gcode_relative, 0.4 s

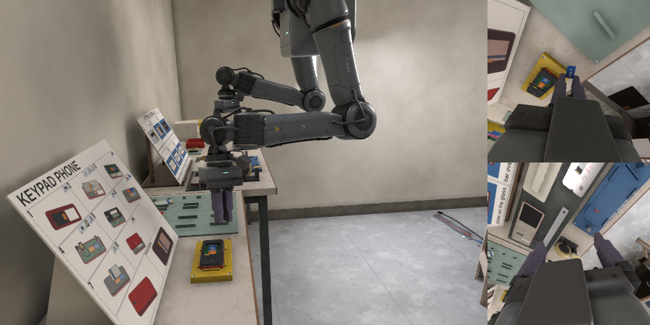R 284 -241 975, 0 0 -100, -71 -71 0, 94. L 302 387 864, -1 21 -98, -86 -50 -10, 14. Base. Camera 265 1272 1213, -2 -97 -24, -100 3 -5

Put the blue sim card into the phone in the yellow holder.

T2 G91 G1 X21.3 Y71.3 Z-5.0 A10.0 B10.2 C-22.5 S12.1
